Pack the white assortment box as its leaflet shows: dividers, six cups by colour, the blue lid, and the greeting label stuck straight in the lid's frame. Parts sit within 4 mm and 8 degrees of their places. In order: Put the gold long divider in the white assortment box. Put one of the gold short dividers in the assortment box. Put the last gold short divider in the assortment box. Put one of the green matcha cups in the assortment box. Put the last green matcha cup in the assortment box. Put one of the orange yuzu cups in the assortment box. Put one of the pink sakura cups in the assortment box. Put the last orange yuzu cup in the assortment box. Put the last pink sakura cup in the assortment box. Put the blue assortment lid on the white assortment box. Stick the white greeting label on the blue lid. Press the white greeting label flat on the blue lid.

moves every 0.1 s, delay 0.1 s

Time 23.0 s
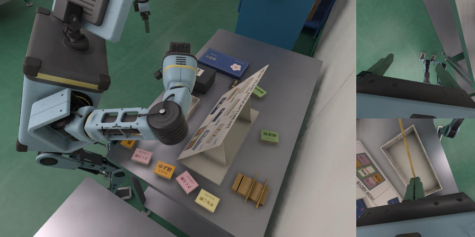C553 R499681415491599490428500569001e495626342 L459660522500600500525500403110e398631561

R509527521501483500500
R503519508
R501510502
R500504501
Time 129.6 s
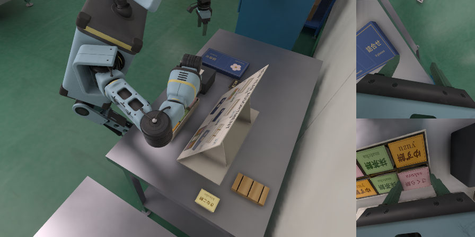C553 R515698423499600499553501585071e484651353 L534681545500600500475500597080e487639604

hold
hold
hold
hold
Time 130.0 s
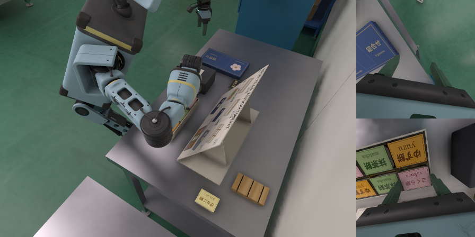C553 R514698423499600499552501585080e484651353 L534681545500600500475500597080e487639604

hold
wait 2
R500493500 L502501499500499500500
R500484500 L505501497500497500520
R501471501 L510502495500495500500
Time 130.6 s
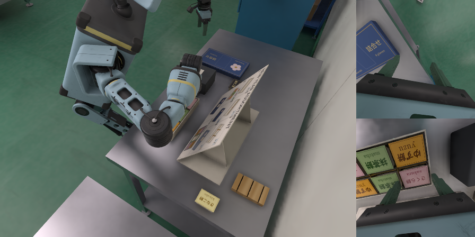C553 R515696423499600499553501585080e484650353 L534681544500600500474500596080e487639604

R503463503499497500520e507482506 L515503493500493500500
R508465512499490500500e514480513 L520505490500490500500
R513473523500482500500 L524506488500488500500
R520485534500473500500 L528506486500487499500
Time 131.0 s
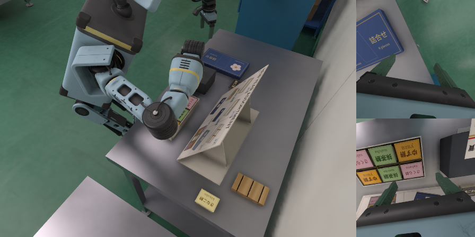C553 R517682427499600499544501590100e487644356 L541683541500600500462500592100e492639600

R526494543500467500500 L530506486500486499500
R529499548500463500500e531489544 L530506485500486499500
R530500549500461500500e527488545 L530506485500486499500
R531499549500461499500e525493549 L529506485501485499500
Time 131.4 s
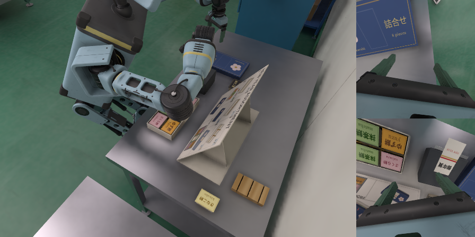C553 R528679445499600499495501600100e501640373 L554685534500600499444500583100e499640590

R530500550501461499500e522500550 L529506485501485500500
R531500550501461499500e518500551 L530505485500486499500
R530502548500461499500e515499554 L529507486500486499500
R527506543500465499500 L527507486500487499500
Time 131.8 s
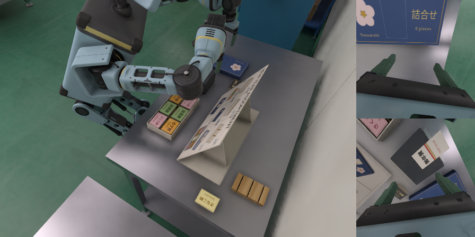C553 R541679466499600499441500581100e510638394 L567688528500600500427500568100e507640577

R522511536501472499500 L523507486500488499500
R514519522501483499500 L516507486500491499500
R507527511501492499500 L509509487500494499500
R506529507 L502511490
